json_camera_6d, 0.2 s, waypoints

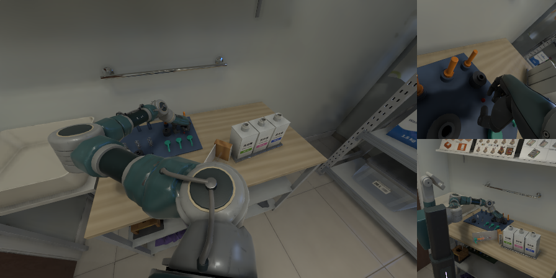R -148 -42 798, 0 71 70, 82 -40 41, 14, tips 17 26 107, 17 67 108, 6 43 74, -10 40 66, -21 39 59. Base. Head -84 45. Camera 566, 0 -70 -71
{"arm": {"position": [-0.148, -0.042, 0.798], "rotation": [-0.573, -0.577, 0.583, 0.820, -0.402, 0.407], "gripper": 0.014, "thumb": [0.017, 0.026, 0.107], "index": [0.017, 0.067, 0.108], "middle": [0.006, 0.043, 0.074], "ring": [-0.010, 0.040, 0.066], "little": [-0.021, 0.039, 0.059]}, "base": [0.000, 0.000, 0.000], "head": [-1.467, 0.785]}

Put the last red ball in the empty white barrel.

{"arm": {"position": [-0.142, -0.033, 0.811], "rotation": [-0.572, -0.576, 0.583, 0.820, -0.402, 0.407], "gripper": 0.014, "thumb": [0.017, 0.026, 0.107], "index": [0.017, 0.067, 0.108], "middle": [0.006, 0.044, 0.073], "ring": [-0.010, 0.040, 0.066], "little": [-0.022, 0.040, 0.059]}, "base": [0.000, 0.000, 0.000], "head": [-1.462, 0.786]}
